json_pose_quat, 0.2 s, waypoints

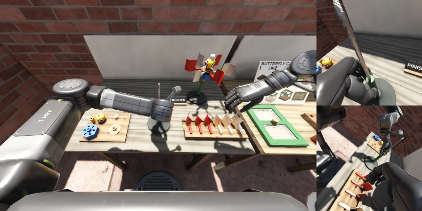R 345 -338 252, -1 0 -100, 1 100 0, 34, tips 15 22 124, 21 72 125, 4 71 125, -12 72 122, -28 74 109. L 425 -5 155, 29 -28 -91, -69 -73 0, 28, tips 15 -25 124, 21 -68 125, 3 -68 125, -13 -69 122, -28 -71 109. Base. Head 0 50. Camera 70 -4 612, 64 0 -77, 0 -100 0
{"right": {"position": [0.345, -0.338, 0.252], "rotation": [0.003, -0.007, -1.000, 0.001], "gripper": 0.034, "thumb": [0.015, 0.022, 0.124], "index": [0.021, 0.072, 0.125], "middle": [0.004, 0.071, 0.125], "ring": [-0.012, 0.072, 0.122], "little": [-0.028, 0.074, 0.109]}, "left": {"position": [0.425, -0.005, 0.155], "rotation": [0.077, 0.909, -0.362, 0.191], "gripper": 0.028, "thumb": [0.015, -0.025, 0.124], "index": [0.021, -0.068, 0.125], "middle": [0.003, -0.068, 0.125], "ring": [-0.013, -0.069, 0.122], "little": [-0.028, -0.071, 0.109]}, "base": [0.000, 0.000, 0.000], "head": [0.000, 0.871]}

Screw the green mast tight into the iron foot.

{"right": {"position": [0.345, -0.337, 0.253], "rotation": [0.002, -0.010, -1.000, 0.001], "index": [0.021, 0.071, 0.126], "ring": [-0.012, 0.073, 0.122], "little": [-0.027, 0.074, 0.109]}, "left": {"position": [0.425, -0.004, 0.154], "rotation": [0.075, 0.910, -0.360, 0.190], "gripper": 0.029, "thumb": [0.016, -0.025, 0.124], "middle": [0.004, -0.067, 0.125], "ring": [-0.013, -0.068, 0.122]}}
